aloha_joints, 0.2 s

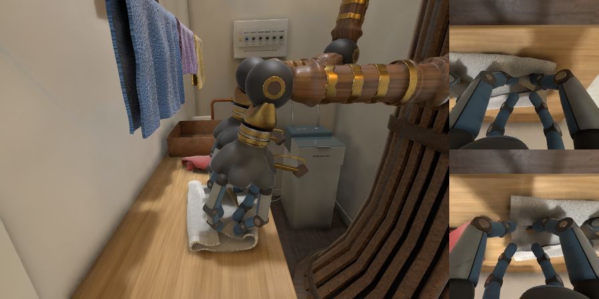R joints -28 7 -13 84 -7 -80 -4, 544 81 895, 24 1 -97, 68 71 17, 50, tips 0 -35 179, 36 0 179, 0 35 179, -35 0 179. L joints 7 -9 -7 100 -1 -75 -45, 541 239 890, 27 0 -96, -69 70 -19, 38, tips 0 29 178, 27 0 178, 0 -28 178, -28 0 178. Torso joints 667. Base. Camera 534 632 1202, 3 -93 -36, -100 -2 -3
[0.129, -0.162, -0.117, 1.751, -0.020, -1.317, -0.794, 0.19, 0.000, 0.029, 0.178, 0.027, 0.000, 0.178, 0.000, -0.028, 0.178, -0.028, 0.000, 0.178, -0.483, 0.121, -0.224, 1.468, -0.126, -1.397, -0.076, 0.26, 0.000, -0.035, 0.179, 0.036, 0.000, 0.179, 0.000, 0.035, 0.179, -0.035, 0.000, 0.179, 0.667, 0.000, 0.000, 0.000]

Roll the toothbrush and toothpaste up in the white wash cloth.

[0.128, -0.163, -0.117, 1.751, -0.021, -1.314, -0.794, 0.19, 0.000, 0.029, 0.178, 0.029, 0.000, 0.178, 0.000, -0.029, 0.178, -0.029, 0.000, 0.178, -0.484, 0.128, -0.228, 1.466, -0.160, -1.364, -0.058, 0.27, 0.000, -0.037, 0.179, 0.037, 0.001, 0.179, 0.000, 0.037, 0.179, -0.037, 0.000, 0.179, 0.667, 0.000, 0.000, 0.000]
